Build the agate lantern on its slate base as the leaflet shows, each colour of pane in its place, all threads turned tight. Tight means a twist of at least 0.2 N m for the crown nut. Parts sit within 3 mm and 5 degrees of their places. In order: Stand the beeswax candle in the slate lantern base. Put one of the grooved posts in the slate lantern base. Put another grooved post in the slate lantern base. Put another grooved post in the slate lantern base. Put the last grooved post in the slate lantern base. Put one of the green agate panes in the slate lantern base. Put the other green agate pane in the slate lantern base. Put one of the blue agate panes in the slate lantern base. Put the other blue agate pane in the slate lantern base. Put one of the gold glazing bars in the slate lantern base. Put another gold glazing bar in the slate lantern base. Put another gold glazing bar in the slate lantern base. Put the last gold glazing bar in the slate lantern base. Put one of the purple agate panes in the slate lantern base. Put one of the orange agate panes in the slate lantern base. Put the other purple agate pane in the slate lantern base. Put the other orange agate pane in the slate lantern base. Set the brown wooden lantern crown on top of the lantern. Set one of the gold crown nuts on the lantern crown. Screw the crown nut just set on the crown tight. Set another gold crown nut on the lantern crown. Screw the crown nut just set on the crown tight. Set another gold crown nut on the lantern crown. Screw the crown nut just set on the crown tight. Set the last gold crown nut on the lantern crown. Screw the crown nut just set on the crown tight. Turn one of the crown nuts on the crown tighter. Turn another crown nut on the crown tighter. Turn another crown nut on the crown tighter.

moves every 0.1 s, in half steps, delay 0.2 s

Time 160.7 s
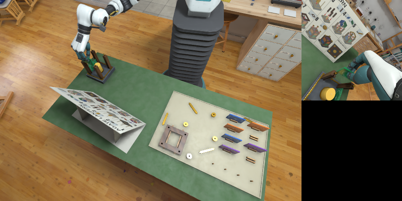C562 R403654400487599500459494409000t514538625i524553626m506554626r490543556l478542551e452630492

hold
R498496512500504500500
R496498520502506501500
R497496516
hold
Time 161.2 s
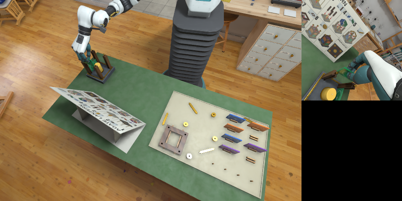C562 R403655401487599500457494410000t514538625i524553626m506554626r490543556l478542551e452629493

hold
hold
R502498501
R504500501502500501500
R504502501
R504504501
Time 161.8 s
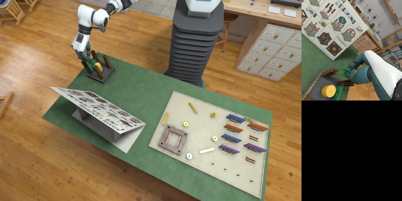C562 R402656403487599501456495410000t514538625i524553626m506554626r490543556l478542551e451628496

R502502499
R504500499
R504498499499500498500
R501498502495500494500
R497500503496500493500
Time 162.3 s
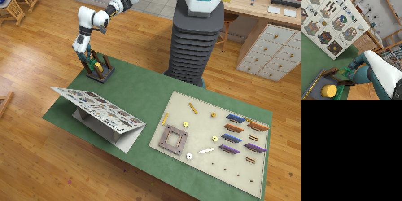C562 R402657402487599502456496410000t514538625i524553626m506554626r490543556l478542551e452629495

R496502505496500493500
R499500504497502495500
hold
hold
R504516501
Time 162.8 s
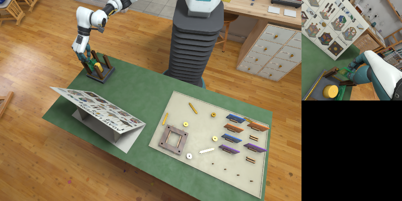C562 R401658403493600499455496411000t514538625i524553626m506554626r490543556l478542551e451627496

R504536501
R502554501502500499500
R500562500505500497500
R502568499507500496500
R502568499509500497500
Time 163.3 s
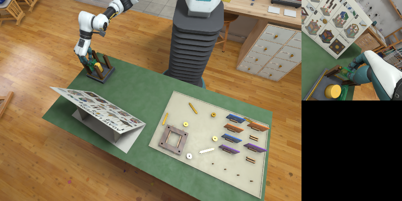C562 R401666403493600500455496411000t514538625i524553626m506554626r490543556l478542551e453631495

R502562499509500497500
R502554499507500496500
R504536501505500497500
R504518501
R501504502
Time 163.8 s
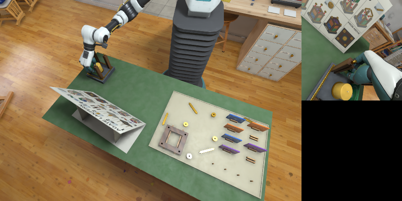C562 R401684403497600507455505411000t514538625i524553626m506553626r490543556l478542551e460642486

hold
hold
hold
hold
hold
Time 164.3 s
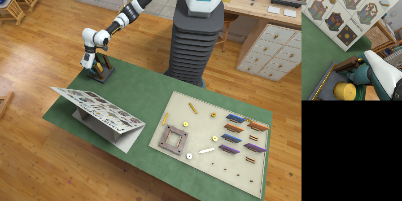C562 R401687403498600508455506411000t514538625i524553626m506553626r490543556l478542551e461644485

R501498502
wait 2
Rt501511496i499495498m500495497
Rt500504499i500498499m500498499
Rt500499500i500501500m500501500
Rt500497500i500503500m500503500
Rt500495500i500505500m500505500
Rt500494500i500507500m500507500r500498504l500498504
Rt500497500i500505500m500505500r500499503l500499503
Rr500498507l501498506
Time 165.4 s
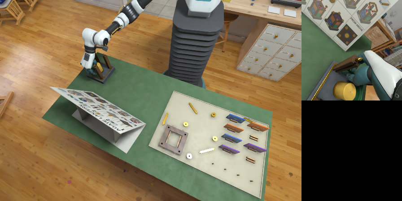C562 R401687403498600508455506411008t515534625i524557626m507557626r490543556l478542551e461644485

R504490501t500501500r500499504l501499503
R504464501l500500502
R502432501m500499500r500500502l500500502
R502400501i500499500r500500502
R501386502r500500502
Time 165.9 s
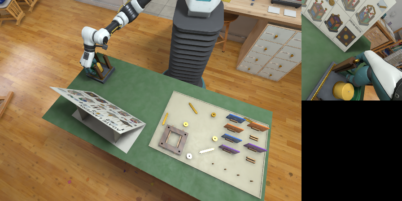C562 R401682403498600508455506411014t515532625i524561626m507561626r490541562l478540556e460643486

R503400503r500500502l500500502
R504426501r500500502
R502460501
hold
Rl501500500
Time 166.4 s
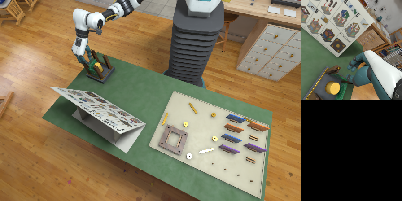C562 R401659403497600508455506411013t514532625i524560626m507560625r490541566l478539559e454633486

R504496501
hold
B501501504
B502502513
B503504523
B504506532
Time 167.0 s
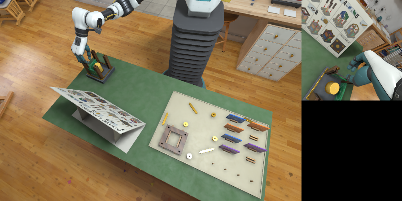C562 R402659402498600508455506411013t514532625i524560626m507560625r490541566l479539559e454632485

B506507540
B507508548
B508510556
B508512563
B509512568
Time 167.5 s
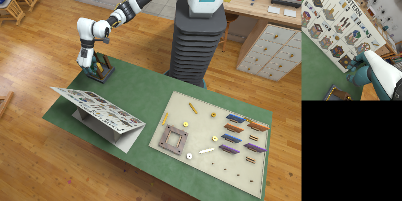C562 R417659378497600507467506406013t514532625i524560626m507560625r490541566l479539559e458632467

B510513573
B510514578
B510515580
B511515581
B511515582
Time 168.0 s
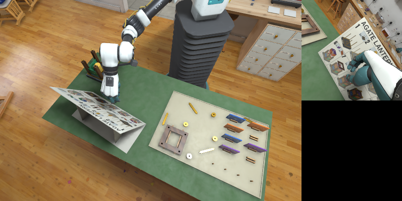C562 R457659335495600506493506400013t514532625i524560626m507560625r490541566l479539559e474632432

B511514580
B511514580
B510514576
B509514573
B509512566
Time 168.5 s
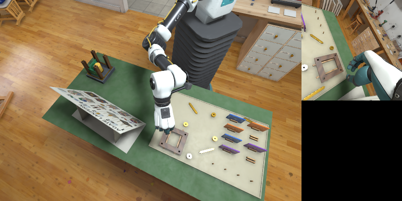C562 R516659300493600505523506403013t514532625i524560626m507560625r490541566l479539559e503632398

B508511561
B507510555
B506508547
B506506539
B505505529
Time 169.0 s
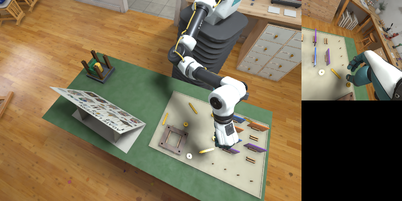C562 R569659287492600503546506411013t514532625i524560626m507560625r490541566l479539559e532632378

B503504521
B501502512
hold
hold
hold
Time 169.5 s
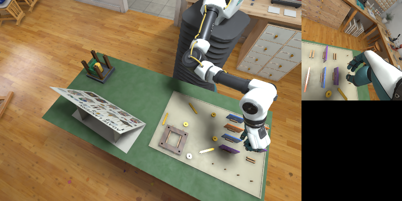C562 R593659285492600502555506417013t514532625i524560626m507560625r490541566l479539559e546632372

hold
hold
R506502508498516499500i500501500m500501500
R508510515499532498500
R511516520499548496500
